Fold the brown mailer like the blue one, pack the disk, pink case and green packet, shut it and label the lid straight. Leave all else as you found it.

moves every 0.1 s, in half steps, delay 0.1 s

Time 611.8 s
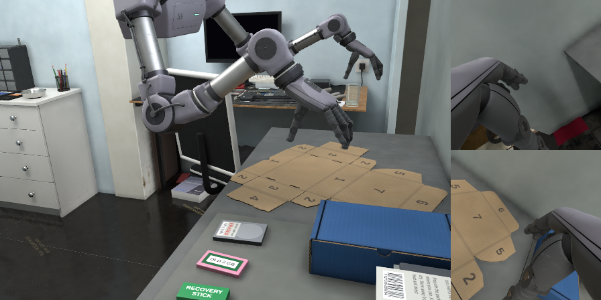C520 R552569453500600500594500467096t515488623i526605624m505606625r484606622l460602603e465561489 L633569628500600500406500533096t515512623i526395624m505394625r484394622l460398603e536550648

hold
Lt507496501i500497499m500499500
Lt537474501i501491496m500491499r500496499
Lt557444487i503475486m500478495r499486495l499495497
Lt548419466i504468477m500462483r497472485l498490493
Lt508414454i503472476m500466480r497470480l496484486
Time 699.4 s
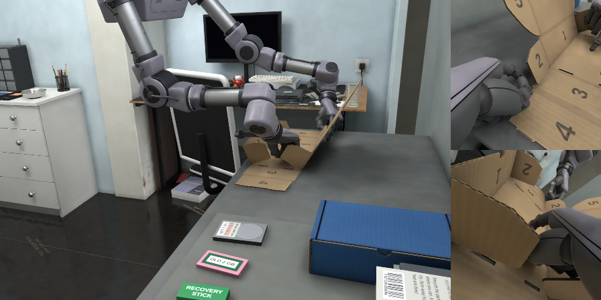C520 R544612522522597505547485587000t533578595i526610622m505540564r489538559l473536554e455554534 L584612588449583475453498588000t533422595i526390621m505460564r489462559l473464554e526540632

L494504503
L480494511504500501500
L461482522
L447476523506498497500
L443476511503498493500
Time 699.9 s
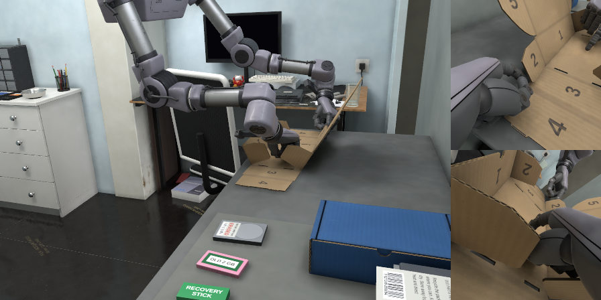C520 R544612522522597505547485587000t533578595i526610621m505540564r489538559l473536554e455554534 L579610591449583477453496588000t533422595i526390621m505460564r489462559l473464554e515547638

Ri498482504 L440478493500498490500
L443480483500496488500
L448482468498494486500
L457484458497496484500
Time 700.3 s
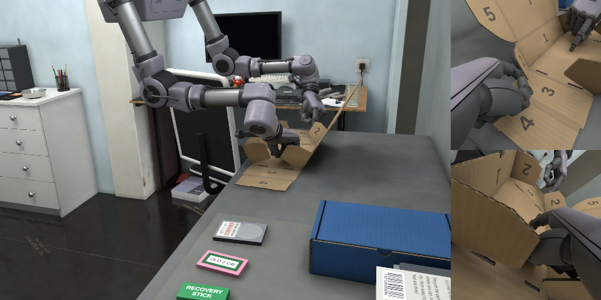C520 R544612522522597505547485587000t533578595i526610621m505540564r489538559l473536554e455554534 L567605589458588477450499587000t533422595i526390621m505460564r489462559l473464554e498554642

L466492449496498486500i500499500
Ri498482505 L475500443496498486500
L486508439496500486500
L499514441496504486500i500498499
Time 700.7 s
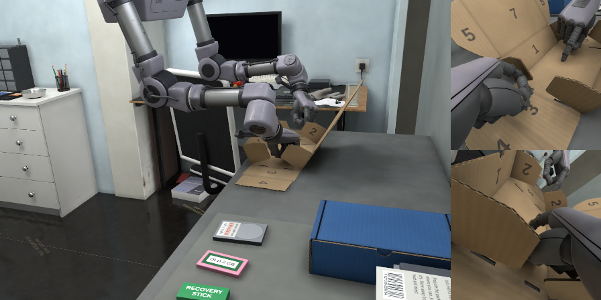C520 R544612522522597505547485587000t533578595i526610621m505540564r489538559l473536554e455554534 L562604578468591474448507585000t533422595i526391622m505460564r489462559l473464554e489556633

Ri498482505 L510520450496504486500
L514522461496504488500
L511516478499502492500i500498499
L503506493
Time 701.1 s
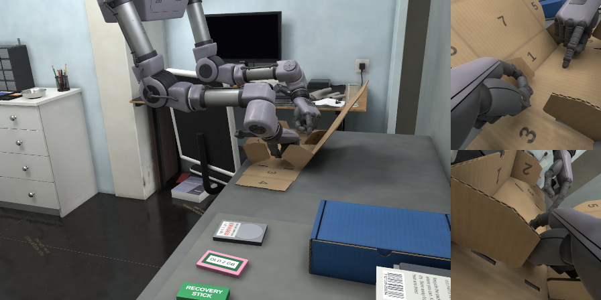C520 R544612522522597505547485587000t533578595i526610621m505540564r489538559l473536554e455554534 L564608568476593472452514587000t533422595i526390621m505460564r489462559l473464554e490555626

L498502500i500498499
Ri498482504
hold
Ri498482504
Li500499500
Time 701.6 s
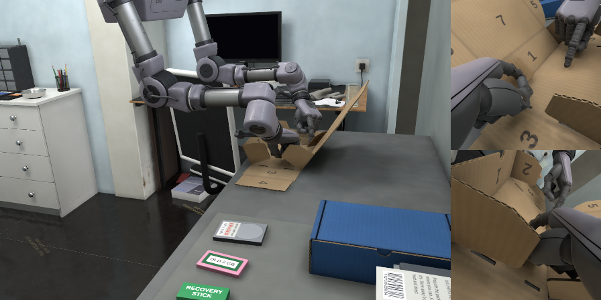C520 R544612522522597505547485587000t533578595i526610621m505540564r489538559l473536554e455554534 L564608568476593472452514587000t533422595i527389621m505460564r489462559l473464554e490555626

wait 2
L486488514502498502500
L472474531504498501500
L466458542508496501500
L469444545512492500500i500501500
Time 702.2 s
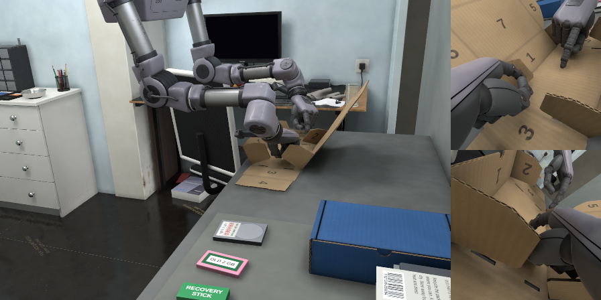C520 R544612522522597505547485587000t533578595i526610621m505540564r489538559l473536554e455554534 L560603573477594475450511586000t533422595i527389621m505460564r489462559l473464554e484557629

L473432549514490498500
L478430554517490495500
L495450568520490487500
L513476579523494478500
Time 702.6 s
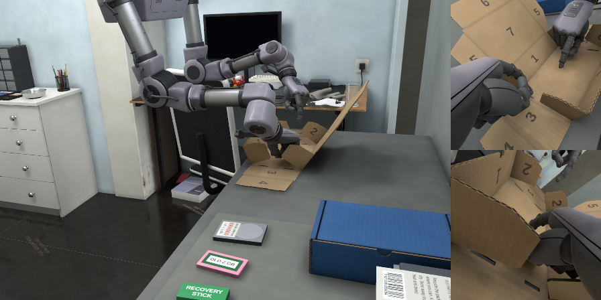C520 R544612522522597505547485587000t533578595i526610621m505540564r489538559l473536554e455554534 L557590585484597484444504583000t533422595i526390621m505460564r489462559l473464554e476557634

L524494587524496474500
Ri498482505 L531502590524496474500
L530514588521496476500
L530526588517498481500
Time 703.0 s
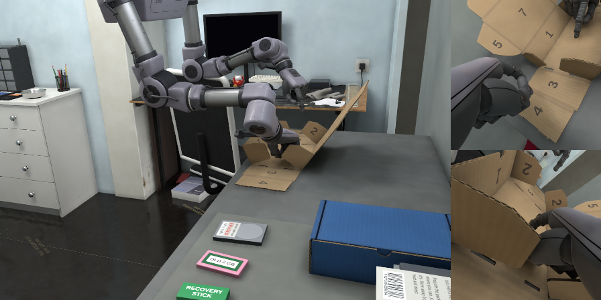C520 R544612522522597505547485587000t533578595i526610621m505540564r489538559l473536554e455554534 L564590604503600501442501581000t533422595i526390621m505460564r489462559l473464554e474556648

L527542583511498490500
L523554571
L515576546
L505586519
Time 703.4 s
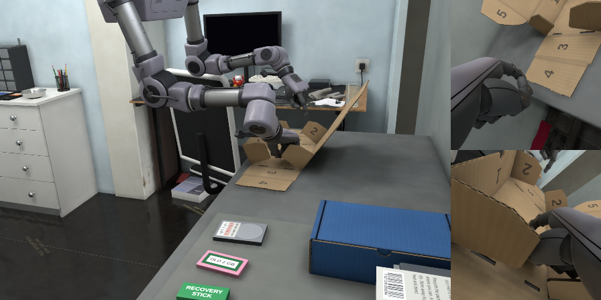C520 R544612522522597505547485587000t533578595i526609622m505540564r489538559l473536554e455554534 L569604620507600505441500581000t533422595i526390621m505460564r489462559l473464554e477553662

L498558502
Ri498483504
hold
hold
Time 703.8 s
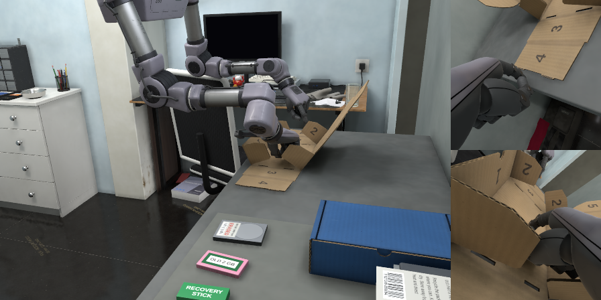C520 R544612522522597505547485587000t533578595i526610622m505540564r489538559l473536554e455554534 L570609620507600505441500581000t533422595i526390621m505460564r489462559l473464554e476554660

L493506497
L493512495
L493516495
L493514495
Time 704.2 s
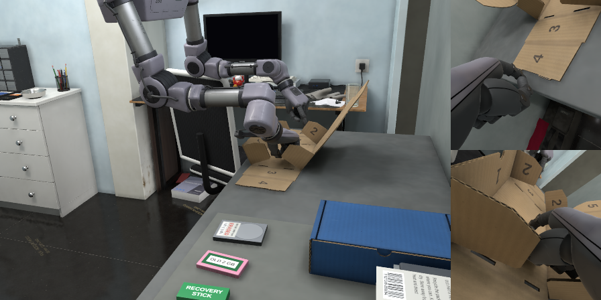C520 R544612522522597505547485587000t533578595i526610621m505540564r489538559l473536554e455554534 L569611619507600505441500581000t533422595i526390621m505460564r489462559l473464554e476554659

Ri498483504 L491508491
L488508486498498502500
L488512488487492506500i500501501
Ri498484504 L489514494476488512500
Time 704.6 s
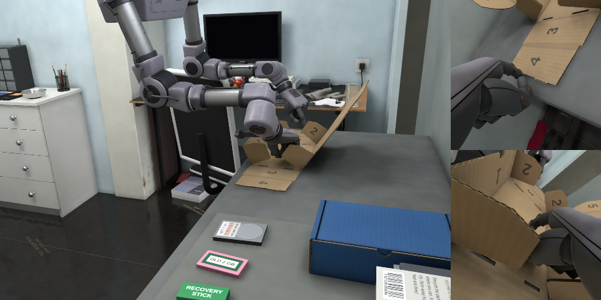C520 R544612522522597505547485587000t533578595i526610621m505540564r489538559l473536554e455554534 L568612616506600500439504579000t533422595i526390621m505460564r489462559l473464554e474554658

L490514500470484517500
L489510498470484517500
L489506496468484517500i500501500
L489502494468484515500
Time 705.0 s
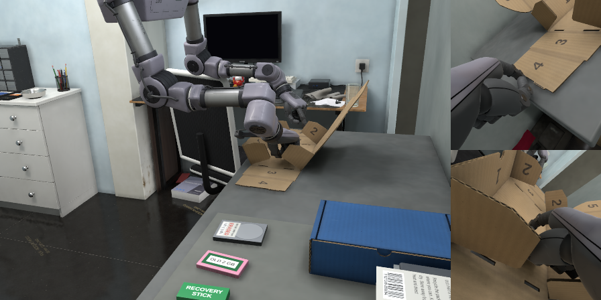C520 R544612522522597505547485587000t533578595i526610621m505540564r489538559l473536554e455554534 L566613615496597478429513569000t533422595i526391622m505460564r489462559l473464554e476552666

L489500492468484515500
L489500492466484516500i500499500
L488498490466486514500
Ri498485504 L488498488468486513500i500497499
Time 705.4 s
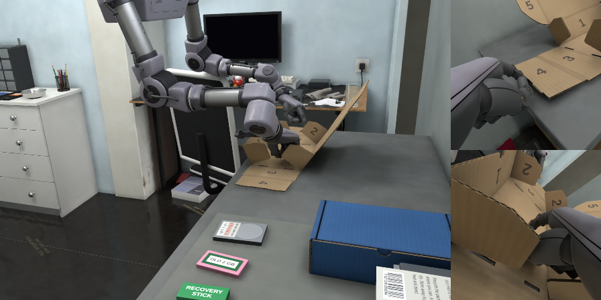C520 R544612522522597505547485587000t533578595i526610621m505540564r489538559l473536554e455554534 L564613613491590457420520557000t533422595i526392622m505460564r489462559l473464554e476550671

R498500500500500500500 L498500498500500500500
hold
hold
Ri499490502
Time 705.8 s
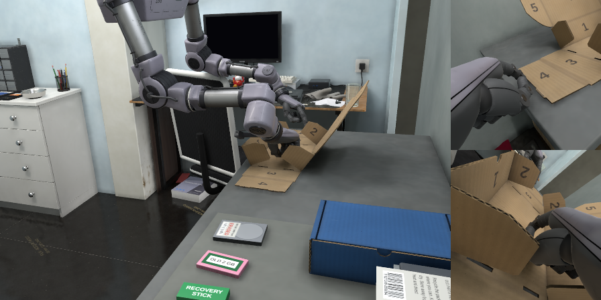C520 R544612523523597507547482587000t533578595i526602624m505540564r489538559l473536554e455554533 L564613613492590457420520557000t533422595i527389621m505460564r489462559l473464554e476550671

Ri499493502 L496502501
Ri499495501 Li500501500
Ri500496501 L501500504510506496500
Ri500497501 L504496510521512493500
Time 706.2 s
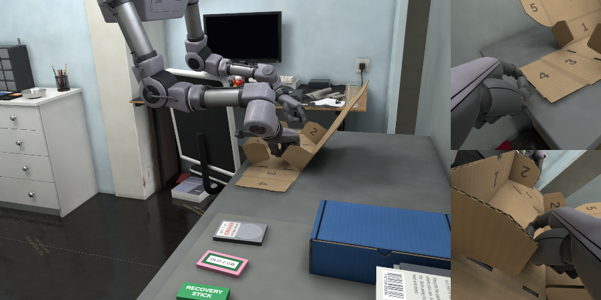C520 R544612522523597507547483587000t533578595i526603624m505540564r489538559l473536554e455554533 L564613613491591459421519559000t533422595i526390621m505460564r489462559l473464554e476550670

Ri500495502 L508492511527514490500
Ri500496501 L508492513526514488500
L507494509526514488500
Ri500497501 L507496505526514488500
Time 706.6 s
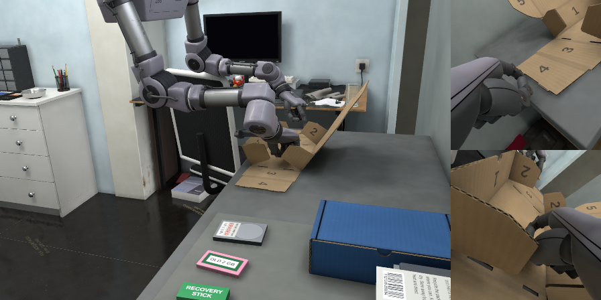C520 R544612522523597506547483587000t533578595i526603624m505540564r489538559l473536554e455554533 L566611616496597478429513570000t533422595i526390621m505460564r489462559l473464554e476551668

Ri500499501 L504498501527514490500
Ri500499500 L502500502529514489500
Ri500499500 L502500500528514487500
Ri500500499 L502498500524512488500
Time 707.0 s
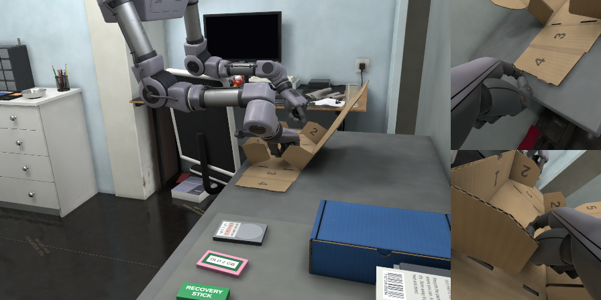C520 R544612522523597506547483587000t533578595i526605623m505540564r489538559l473536554e455554533 L567611617503600498438504578000t533422595i526390621m505460564r489462559l473464554e475554660

Ri500502499 L502498500517508493500
Ri500503499
Ri500503499
Ri500503499 L498502502500500500500
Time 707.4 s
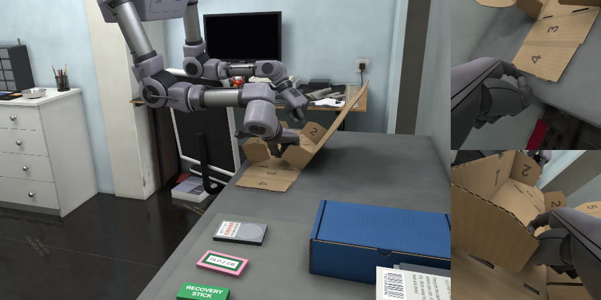C520 R544612522523597506547484587000t533578595i526608622m505540564r489538559l473536554e455554533 L568611617507600505441500580000t533422595i526390621m505460564r489462559l473464554e475555657

Ri500503499
hold
Ri500502500
hold
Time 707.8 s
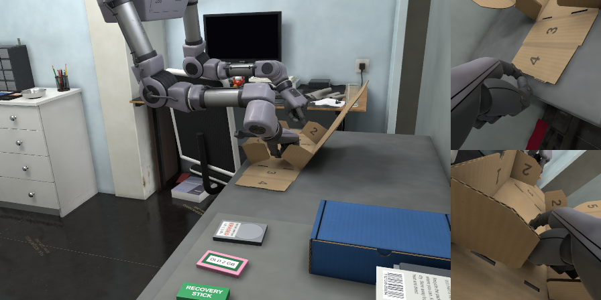C520 R544612522522597505547484587000t533578595i527611621m505540564r489538559l473536554e455554534 L567611617507600505441500580000t533422595i526390621m505460564r489462559l473464554e474555657

Ri500501500 Li500500501 B500499500
Ri500501499 B500498500
Ri500502499 B500496500
Ri500500499 Li500499500 B500494500
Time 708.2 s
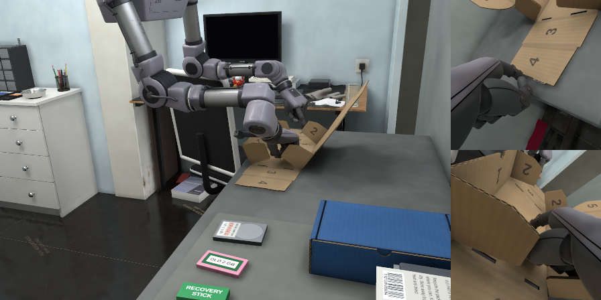C520 R543612522522597505547484587000t533578595i527613620m505540564r489538559l473536554e455554533 L567611617507600505441500580000t533422595i526390622m505460564r489462559l473464554e474554657

Ri500498501 B500493500
B500492500
Ri500498501 B500492500
Ri500497501 Li500501500 B500491500
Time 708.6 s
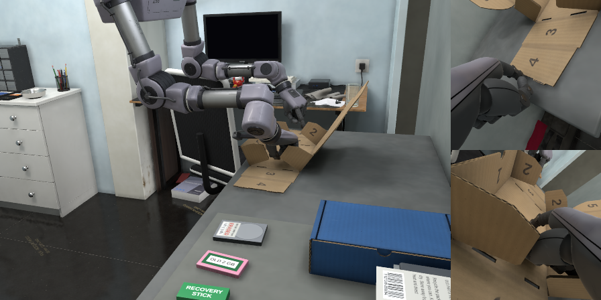C520 R542612518522597505547485587000t533578595i527612621m505540564r489538559l473536554e453554530 L566611614507600505440500580000t533422595i527389622m505460564r489462559l473464554e473554654

B499490499
B499489499
Li500499499 B500489500
Ri500498501 B500490500
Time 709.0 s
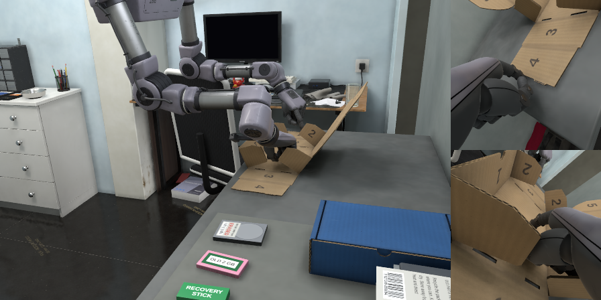C520 R540612514522597505547484587000t533578595i527611621m505540564r489538559l473536554e451554526 L564611609507600505441500580000t533422595i526390622m505460564r489462559l473464554e471554649

Li500500499 B500490500
R498502500i500498501 Li500501500 B500491500
Ri500497501 B500492500
Li500502500 B500493500
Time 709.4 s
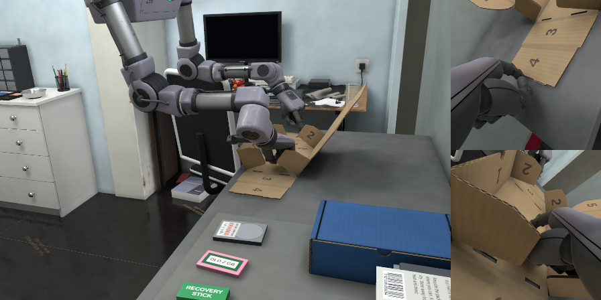C520 R539612510522597505547484587000t533578595i527611621m505540564r489538559l473536554e450554522 L562611606507600505441500580000t533422595i526390621m505460564r489462559l473464554e469554646

Li500501500 B500493500
Li500502500 B500495500
Li500502501 B500496500
hold
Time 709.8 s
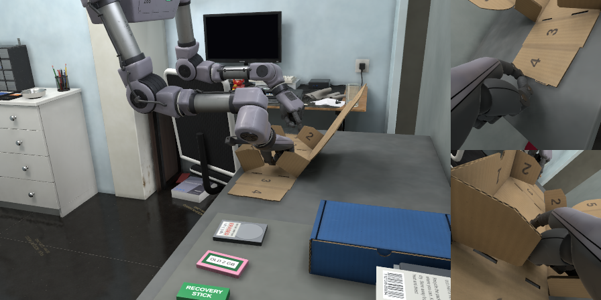C520 R538612508522597505547484587000t533578595i526610621m505540564r489538559l473536554e449554520 L562611604507600505441500580000t533422595i526391621m505460564r489462559l473464554e469554644

hold
B500498500
B500494500
Li500500501 B500492500
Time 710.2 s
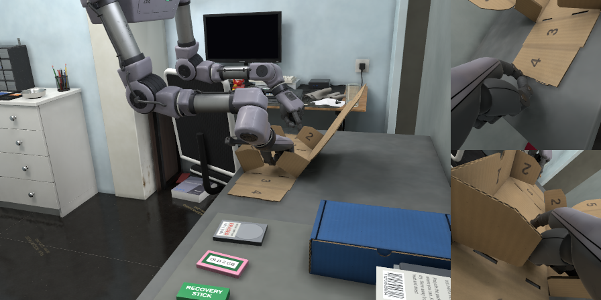C520 R537612508523597505547484587000t533578595i526610621m505540564r489538559l473536554e448554519 L561611603507600505441500580000t533422595i526392621m505460564r489462559l473464554e468554643

B499492499
Ri500497501 Li500499500 B499493499
Li500498500
hold
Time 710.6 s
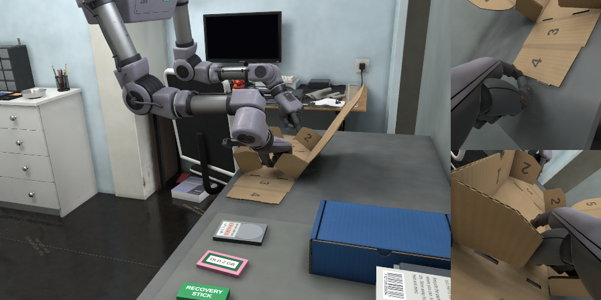C520 R536612504522597505547484587000t533578595i526610621m505540564r489538559l473536554e447554516 L560611600507600505441500581000t533422595i526390622m505460564r489462559l473464554e467554640

Li500499499
Li500499499
Li500498499
Li500501500
Ri500498500
hold
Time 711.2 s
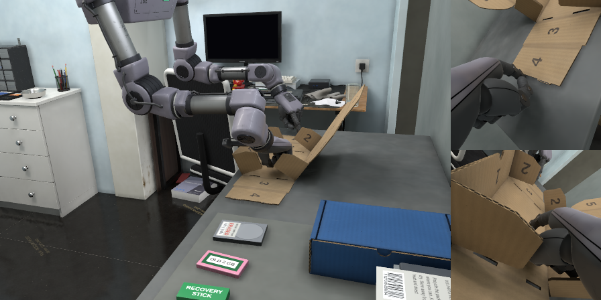C520 R536612505522597505547484587000t533578595i526609621m505540564r489538559l473536554e447554516 L560611600507600505441500581000t533422595i527389621m505460564r489462559l473464554e467555640

Li500502501
Ri500497501
Ri500496501
R500504500
R500508498496498503500i500496502 Li500502501
R501512496492496503500
R501516496490494504500i500496502
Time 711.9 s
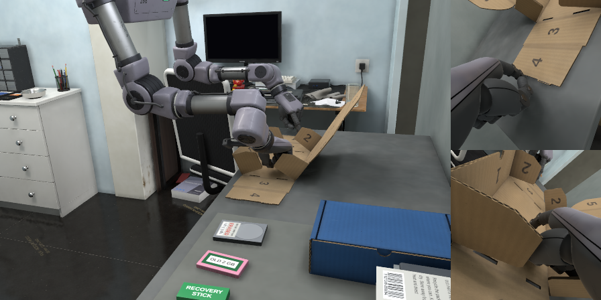C520 R536613504522597504546486588000t533578595i527612620m505540564r489538559l473536554e448554516 L560611600507600505441500581000t533422595i526390621m505460564r489462559l473464554e467554640

R500518500i499495502 Li500502500
hold
hold
hold
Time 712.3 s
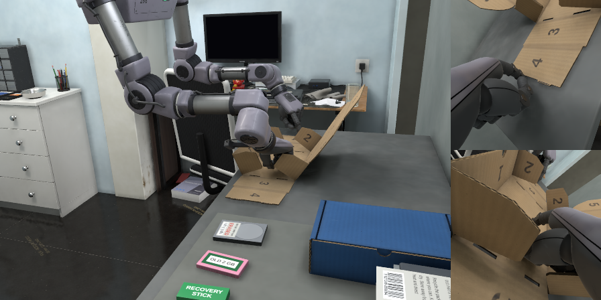C520 R536613503522597505544486589000t533578595i527614619m505540564r489538559l473536554e449553515 L560611600507600505441500581000t533422595i526390621m505460564r489462559l473464554e467554640

Ri499493503 L494504503500496500500i500502501
R499516504i499492504 L490508502502494500500
L488506498502496500500
R496516503i499489504 L489506492498498502500
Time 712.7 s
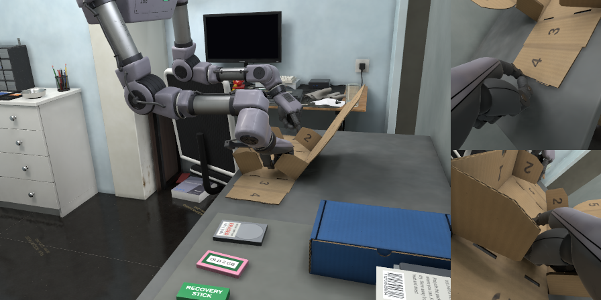C520 R537613504522597505544485589000t533578595i527614620m505540564r489538559l473536554e449553515 L559611600508600505438501579000t533422595i527389621m505460564r489462559l473464554e465555639

Ri499489504 L489512492487494508500
R494516501491502506500i499489504 L485516494476488514500
R494518501 L483516497470486515500
L485512494468486515500
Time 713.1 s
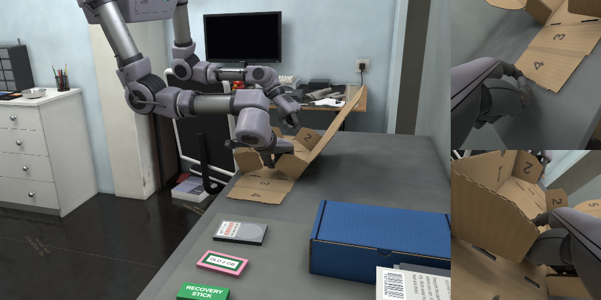C520 R537613504522597505544485589000t533578595i527613621m505540564r489538559l473536554e449553515 L558613598502599490431509572000t533422595i526392622m505460564r489462559l473464554e465553644

L485506492468488515500i500499500
L484504490468488515500
R494518501 L484502488466486516500
Ri499489503 L485498484464486516500i500498499
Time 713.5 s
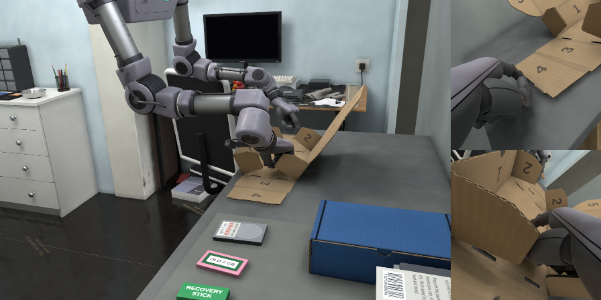C520 R537613504522597505544485589000t533578595i527612621m505540564r489538559l473536554e449553515 L556613597495594466421517559000t533422595i526392622m505460564r489462559l473464554e465551651

L485498482466488514500i500497499
Ri499488503 L485498480466488514500
Ri499488504 L487498482466486514500i500497499
L492492487469488511500
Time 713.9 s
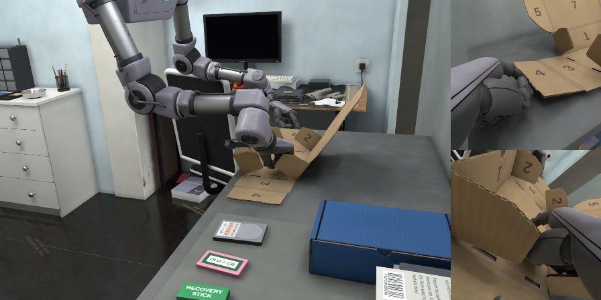C520 R537613504522597505544485588000t533578595i527613620m505540564r489538559l473536554e449553515 L553612592491582443413522545000t533422595i526390621m505460564r489462559l473464554e465549655

L492480485481502507500
Ri498485505 L491466481494516503500
L490454477500516500500
Ri498484505 L488452474
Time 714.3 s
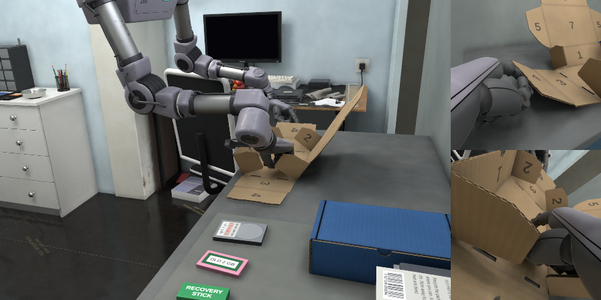C520 R537613504522597505544485588000t533578595i527612620m505540564r489538559l473536554e449553515 L551606588486577437415523548000t533422595i527389621m505460564r489462559l473464554e466548657

L485454468
Ri498484505 L485460468i500501500
L491476479
Ri498483505 L495490493
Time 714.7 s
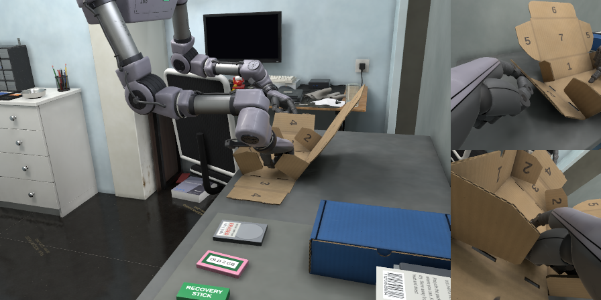C520 R537613504522597505544485588000t533578595i527612620m505540564r489538559l473536554e449553515 L549597583485577438415523548000t533422595i527389621m505460564r489462559l473464554e462549655

Li500501501
Ri498482505
hold
Ri498482505
L498502500
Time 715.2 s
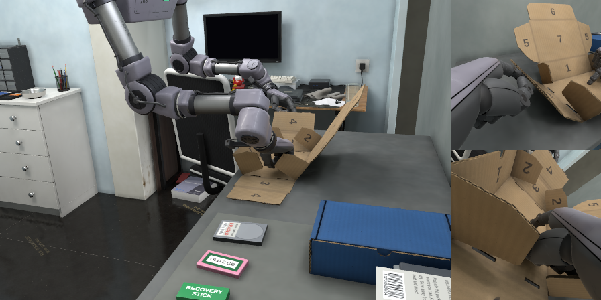C520 R537613504522597505544485588000t533578595i527612621m505540564r489538559l473536554e449553515 L549597582485577438415523548000t533422595i526389621m505460564r489462559l473464554e462549655

Ri498481505
hold
hold
Ri498481505 L489482480
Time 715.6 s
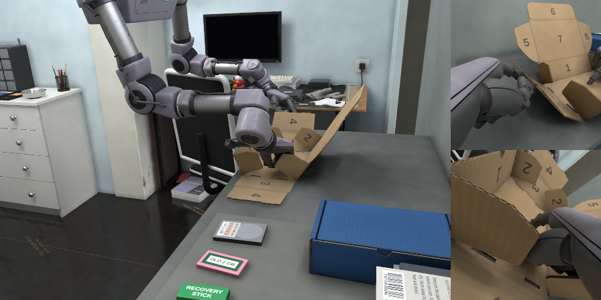C520 R537613504522597506544485588000t533578595i527611621m505540564r489538559l473536554e449553515 L549597582485577437415523548000t533422595i526390622m505460564r489462559l473464554e462549655

Ri498480505 L479466459
L473462446i500500499
L473470444
L474478441
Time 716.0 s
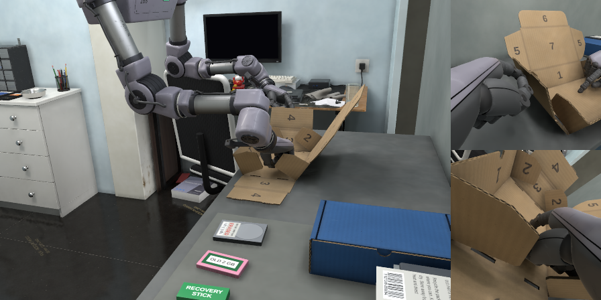C520 R537613504522597506544485588000t533578595i527611621m505540564r489538559l473536554e449553515 L544590573485577438415523548000t533422595i527389621m505460564r489462559l473464554e456553644

L476482441i500501500
L484488462i500502501
Ri498480505 Li500502501
Li500502501
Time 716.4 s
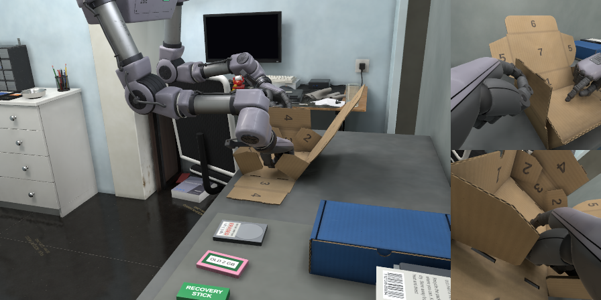C520 R537613504522597506544485588000t533578595i527611621m505540564r489538559l473536554e449553515 L541588564485577438415523548000t533422595i526391621m505460564r489462559l473464554e451555633

Li500501501
L498502500
Li500499500
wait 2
Ri498479505
hold
L501502504i500499499
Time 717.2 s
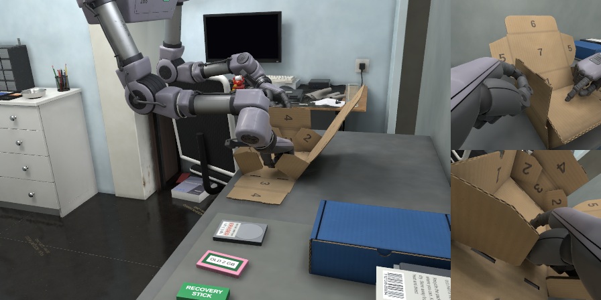C520 R537613504522597506544485588000t533578595i527611621m505540564r489538559l473536554e449553515 L541588565485577437415523548000t533422595i526391622m505460564r489462559l473464554e452555633

L511508529
L521516555
L525524571
L525528569
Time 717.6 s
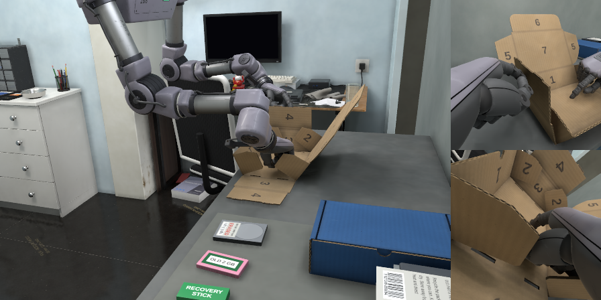C520 R537612504522597506544485588000t533578595i526610621m505540564r489538559l473536554e449553515 L545590572485577438416523548000t533422595i526390621m505460564r489462559l473464554e457552647

L525532569502504498500i500501501
L530530572505510493500i500500501
L535518580511520482500
L539508583514528473500
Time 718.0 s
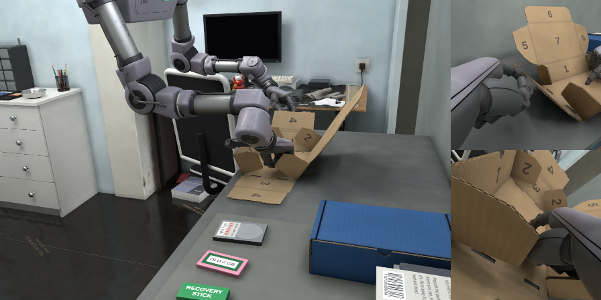C520 R537612504522597506544485588000t533578595i526610621m505540564r489538559l473536554e449553515 L551596587485579440419525553000t533422595i526390622m505460564r489462559l473464554e468545663

Ri498479506 L537506579514534471500
L533506566511536470500
Ri498479505 L528506546507536468500
L521508531503536469500
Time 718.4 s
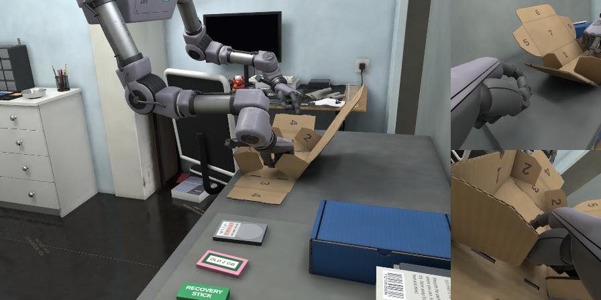C520 R537612504522597506544485588000t533578595i526610622m505540564r489538559l473536554e449553515 L559598603490587451442535573000t533422595i526390622m505460564r489462559l473464554e481537672

L520508525501536469500
Ri498480505 L520506521500534472500
L512504512499522482500
L503502504
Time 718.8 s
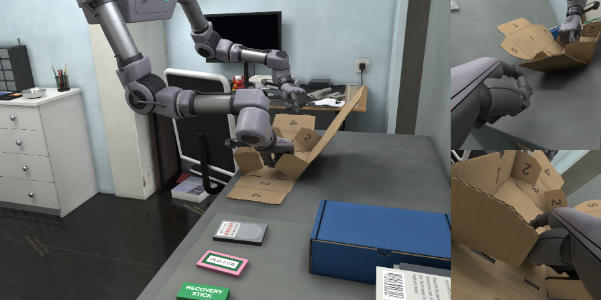C520 R537612504522597506544485588000t533578595i526610622m505540564r489538559l473536554e449553515 L564599609497588453470544585000t533422595i526390622m505460564r489462559l473464554e489536670

Ri498481504
hold
R493516497
R495496497
R495470495491502506500
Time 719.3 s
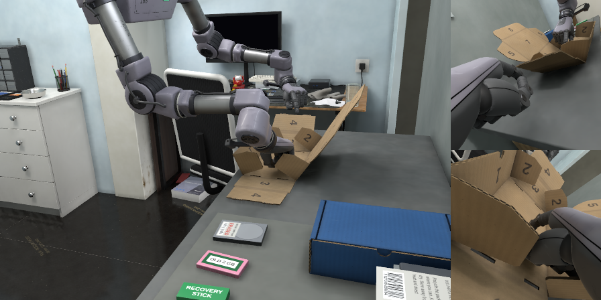C520 R537612504522597505544485588000t533578595i526609622m505540564r489538559l473536554e449553516 L564599609497588453472544585000t533422595i526390622m505460564r489462559l473464554e489537670

R490442489497510509500i498485503 L498500500
R488420488504518514500i500502500
R481414485509526519500i501514497
R479414483514530522500i502516496
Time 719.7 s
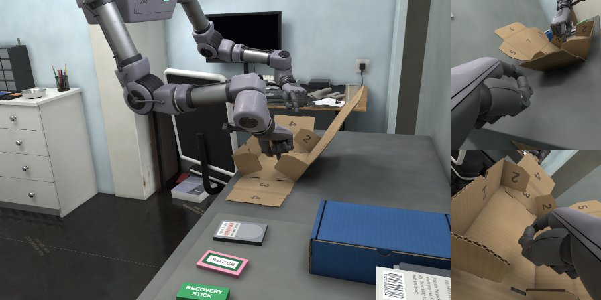C520 R534599502515599504553488584000t533578595i525595625m505540564r489538559l473536554e447554517 L564599609497588453472544585000t533422595i526390622m505460564r489462559l473464554e489536670

R485442484526530522500i501511497
R496472488536530521500i501506498
R498490490541532518500
R499498492543532515500
